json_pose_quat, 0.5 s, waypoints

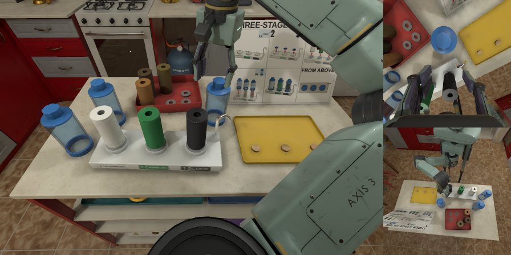R 638 50 224, -1 1 -100, -33 -94 0, 68. Base. Head 13 48. Camera 233 17 473, 65 15 -74, 22 -98 0
{"arm": {"position": [0.638, 0.050, 0.224], "rotation": [0.003, -0.986, 0.166, 0.005], "gripper": 0.068}, "base": [0.000, 0.000, 0.000], "head": [0.221, 0.838]}

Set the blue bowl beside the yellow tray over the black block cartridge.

{"arm": {"position": [0.707, 0.036, 0.211], "rotation": [0.002, -0.999, 0.032, 0.001]}, "head": [0.218, 0.836]}
